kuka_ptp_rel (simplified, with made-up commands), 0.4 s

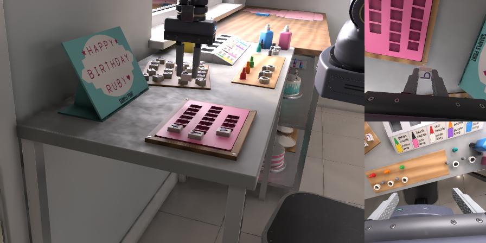R joints -27 13 4 105 -19 73 38, 365 -95 270, 0 0 -100, 0 -100 0, 110. L joints 10 30 -30 97 -2 44 72, 410 452 79, 0 0 -100, 96 28 1, 25. Torso joints 491. Camera 16 1236 322, 42 -82 -39, -88 -48 6

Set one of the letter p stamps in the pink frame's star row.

L: PTP_REL {A1 14.00, A2 0.49, A3 2.28, A4 -4.71, A5 2.61, A6 0.79, A7 -17.30}
L: GRIP(16.0)
